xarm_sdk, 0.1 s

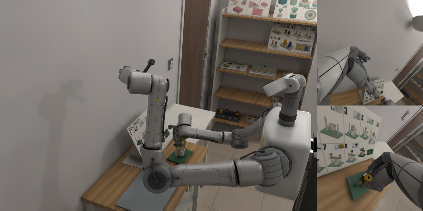R 647 -402 157, 0 0 -100, 51 -86 0, 24, tips 15 30 134, 26 70 135, 6 70 134, -11 46 60. L 653 111 766, -4 -89 -45, -98 13 -15, 104, tips 9 10 133, 25 -112 135, 7 -113 135, -11 -113 131. Base. Camera 100 1242 1252, 34 -83 -44, -92 -39 3
right.set_servo_cartesian([646.5, -402.2, 157.1, -179.9, -0.1, 30.8])
right.set_gripper_position(195)
right.move_thumb(15.1, 29.9, 134.5)
right.move_index(26.0, 69.6, 135.4)
right.move_middle(6.4, 70.1, 134.3)
right.move_ring(-10.9, 45.8, 60.4)
left.set_servo_cartesian([653.3, 110.7, 766.4, -161.1, -61.6, -114.2])
left.set_gripper_position(850)
left.move_thumb(8.8, 9.9, 133.1)
left.move_index(24.9, -112.5, 134.8)
left.move_middle(6.5, -112.6, 135.3)
left.move_ring(-11.4, -113.3, 131.3)
base.move(0.0, 0.0, 0.0)

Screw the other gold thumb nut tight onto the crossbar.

right.set_servo_cartesian([645.4, -403.4, 158.4, -179.9, -0.1, 58.3])
right.set_gripper_position(207)
right.move_thumb(15.1, 28.9, 133.5)
right.move_index(25.9, 70.4, 135.4)
right.move_middle(6.5, 70.8, 134.3)
right.move_ring(-10.9, 45.7, 60.1)
left.set_servo_cartesian([650.6, 109.6, 767.6, -160.9, -61.6, -114.3])
base.move(0.0, 0.1, 0.0)
